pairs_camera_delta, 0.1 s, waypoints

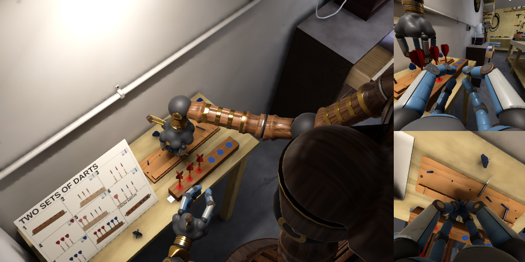R -83 69 1571, -10 52 85, 91 -30 30, 0, tips 0 -10 179, 10 0 180, -1 10 178, -11 0 178. L 21 224 1451, 35 -78 52, 69 -16 -71, 28, tips 0 24 178, 24 0 179, 0 -24 179, -24 0 179. Base. Camera 1431, 3 -54 -84

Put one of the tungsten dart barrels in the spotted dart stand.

R: position x=+2 y=-8 z=-4 rotation rx=+0.0 ry=+0.1 rz=-0.1 grip=-1 thumb thumb_x=+0 thumb_y=+12 thumb_z=-7 index index_x=-20 index_y=+0 index_z=-12 middle middle_x=+1 middle_y=-17 middle_z=-10 ring ring_x=+17 ring_y=+0 ring_z=-10 | L: position x=-1 y=+0 z=+0 rotation rx=-0.2 ry=-0.2 rz=+0.2 grip=+1 thumb thumb_x=+0 thumb_y=+0 thumb_z=+0 index index_x=+0 index_y=+0 index_z=+0 | base forward=+0 left=+0 turn_left=+0.0
